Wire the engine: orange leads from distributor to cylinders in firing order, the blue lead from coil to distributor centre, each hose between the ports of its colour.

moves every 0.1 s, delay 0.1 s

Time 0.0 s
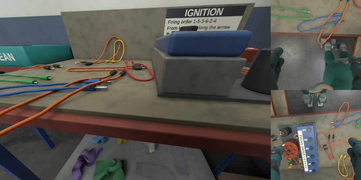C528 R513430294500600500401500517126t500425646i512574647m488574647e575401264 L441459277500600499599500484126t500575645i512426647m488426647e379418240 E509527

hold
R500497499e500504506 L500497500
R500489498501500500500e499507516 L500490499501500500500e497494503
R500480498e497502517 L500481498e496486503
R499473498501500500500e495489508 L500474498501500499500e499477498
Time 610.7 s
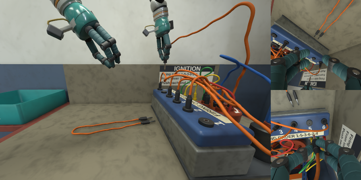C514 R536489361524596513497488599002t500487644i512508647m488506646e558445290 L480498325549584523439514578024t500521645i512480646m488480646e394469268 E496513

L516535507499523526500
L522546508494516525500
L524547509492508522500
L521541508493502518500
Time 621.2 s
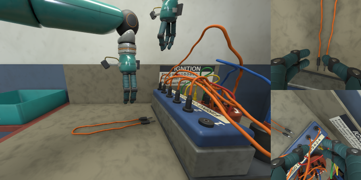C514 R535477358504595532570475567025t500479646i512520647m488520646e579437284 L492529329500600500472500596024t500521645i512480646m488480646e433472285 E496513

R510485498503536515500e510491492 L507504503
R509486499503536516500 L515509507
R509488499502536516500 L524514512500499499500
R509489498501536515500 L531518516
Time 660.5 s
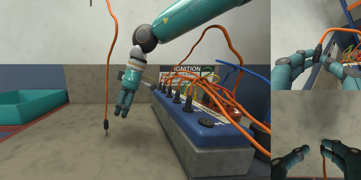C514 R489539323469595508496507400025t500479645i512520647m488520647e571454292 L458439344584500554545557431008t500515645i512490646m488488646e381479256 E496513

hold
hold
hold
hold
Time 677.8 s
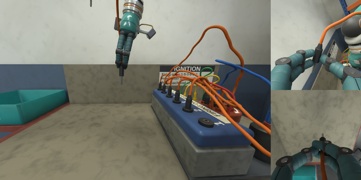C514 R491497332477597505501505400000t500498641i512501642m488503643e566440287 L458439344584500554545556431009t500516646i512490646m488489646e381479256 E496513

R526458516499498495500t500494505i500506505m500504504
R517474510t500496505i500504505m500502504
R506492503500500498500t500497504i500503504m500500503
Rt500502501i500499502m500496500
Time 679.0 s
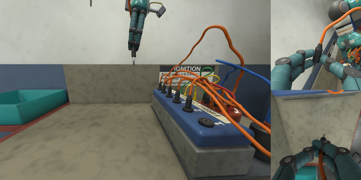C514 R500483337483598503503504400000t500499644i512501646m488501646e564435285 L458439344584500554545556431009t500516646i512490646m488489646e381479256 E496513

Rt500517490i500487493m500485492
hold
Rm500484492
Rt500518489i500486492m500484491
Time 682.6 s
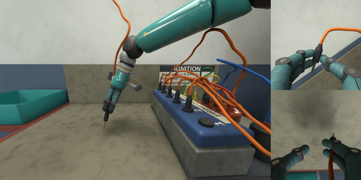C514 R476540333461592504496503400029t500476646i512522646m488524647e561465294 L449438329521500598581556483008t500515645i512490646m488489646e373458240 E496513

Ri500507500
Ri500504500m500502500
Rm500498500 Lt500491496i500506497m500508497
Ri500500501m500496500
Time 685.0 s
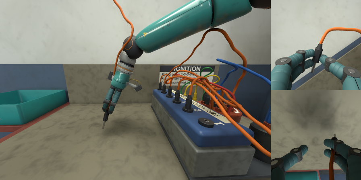C514 R476540333461592504496503400032t500475646i512524646m488524646e561465294 L449438329521500598581556483008t500515646i512490646m488489646e373458240 E496513

Rm500518502
Ri500501500m500518500 Lt500488495i500508496m500509496
Rm500516499 Lt500490496i500506497m500507497
hold
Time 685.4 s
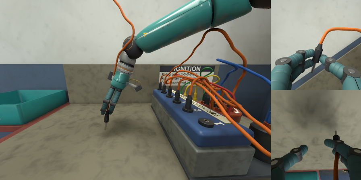C514 R476540333461592504496503400043t500475646i512525646m488545648e561465294 L449438329521500598581556483008t500515646i512490646m488489646e373458240 E496513

Rm500506499 Lm500508497
Rm500502499
Li500507498
Rm500501500 Lt500488495i500508497m500510496
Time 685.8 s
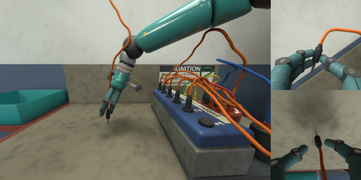C514 R476540333461592504496503400047t500475646i512525647m488553647e561465294 L449438329521500598581556483009t500515646i512490646m488488646e373458240 E496513

Lt500487495i500509497m500511496
Lt500486494i500510496m500511495
hold
hold
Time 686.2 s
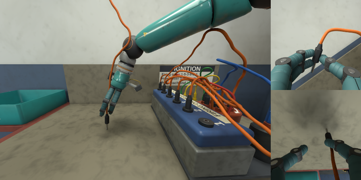C514 R476540333461592504496503400048t500475646i512525647m488554647e561465294 L449438329521500598581556483008t500515646i512490646m488489646e373458240 E496513

hold
hold
hold
hold
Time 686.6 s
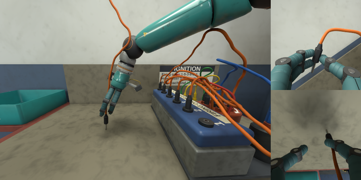C514 R476540333461592504496503400048t500475646i512525647m488554647e561465294 L449438329521500598581556483008t500515646i512490646m488489646e373458240 E496513

hold
hold
hold
hold
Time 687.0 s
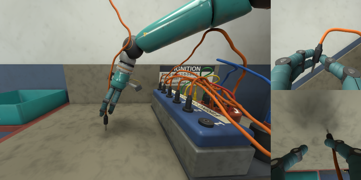C514 R476540333461592504496503400048t500475646i512525647m488554647e561465294 L449438329521500598581556483008t500515646i512490646m488489646e373458240 E496513

hold
hold
hold
hold
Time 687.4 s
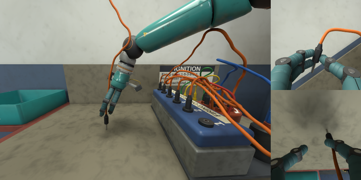C514 R476540333461592504496503400048t500475646i512525647m488554647e561465294 L449438329521500598581556483008t500515646i512490646m488489646e373458240 E496513

hold
R501500499500497500500
R502500499500494500500
R503501499500490500500
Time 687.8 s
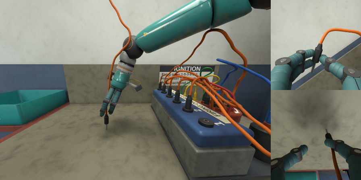C514 R477540333461592503499503400048t500475646i512525647m488554647e561465294 L449438329521500598581556483008t500515646i512490646m488489646e373458240 E496513

R503502498501485500500
R504502497501481500500
R505502496501478500500
R506502496501477501500
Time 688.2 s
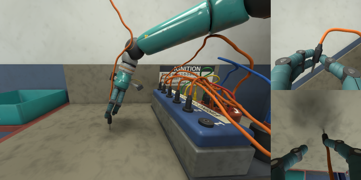C514 R478541332462592493527504404048t500475646i512525647m488554647e561470295 L449438329521500598581556483008t500515646i512490646m488489646e373458240 E496513

R506502497501478502500
R505502497500480502500
R503501497500484502500
R503501498500489502500
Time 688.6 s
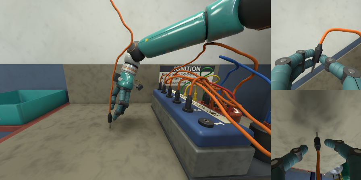C514 R480541330462591483551505414048t500475646i512525647m488554647e560473295 L449438329521500598581556483008t500515646i512490646m488489646e373458240 E496513

R502501499500493501500
R501501500500496501500
R500500500
hold
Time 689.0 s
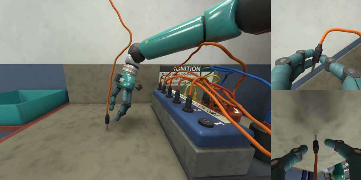C514 R481542330462590480559506419048t500475646i512525647m488554647e560475295 L449438329521500598581556483008t500515646i512490646m488489646e373458240 E496513

hold
Rt500504500i500497500m500497500
Rt500505500i500495500m500488500
hold
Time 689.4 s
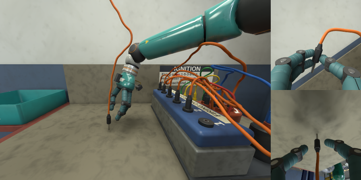C514 R481541330462590480559506419045t500476646i512524646m488553647e560475295 L449438329521500598581556483008t500515646i512490646m488489646e373458240 E496513

Ri500496500m500488500
Rm500488500
Rm500488500
Ri500499500m500488500
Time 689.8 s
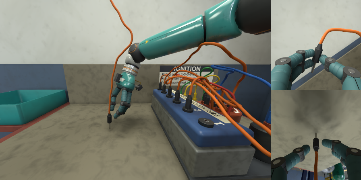C514 R481541330462590480559506419032t500480646i512520646m488538647e560475295 L449438329521500598581556483008t500515646i512490646m488489646e373458240 E496513

Rm500488500
Rm500488500
Rt500502500i500499500m500499500
Rt500509497i500493498m500496498
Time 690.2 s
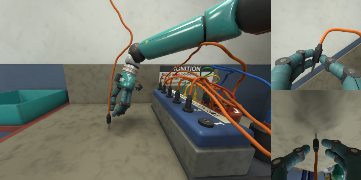C514 R481541330462590480559506419025t500480646i512519646m488525647e560475295 L449438329521500598581556483008t500515646i512490646m488489646e373458240 E496513

Rt500499500i500500501m500495500
Rt500498500i500501500
Ri500503501
hold
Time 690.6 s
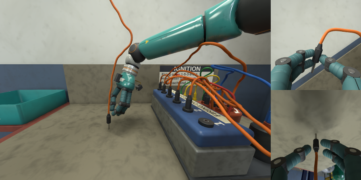C514 R481541330462590480559506419021t500481645i512518646m488521647e560475295 L449438329521500598581556483008t500515646i512490646m488489646e373458240 E496513

hold
R497506499501499499500
R494511498501497499500
R492512496500497499500
R493509495500498499500
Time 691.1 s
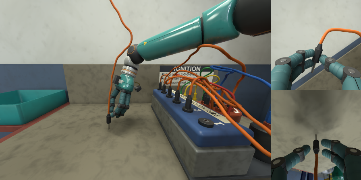C514 R479544329464591479561506421022t500480645i512519647m488519647e557477295 L449438329521500598581556483008t500515646i512490646m488489646e373458240 E496513

R493507495
R494506496
R496504498
hold
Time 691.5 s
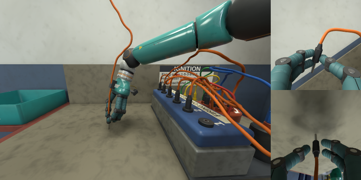C514 R477547327465591479562506422022t500480645i512519647m488519647e555478294 L449438329521500598581556483008t500515646i512490646m488489646e373458240 E496513

R500500500
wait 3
Rt500504500i500495500m500495500
R500499499
Rt500504500i500495500m500495500
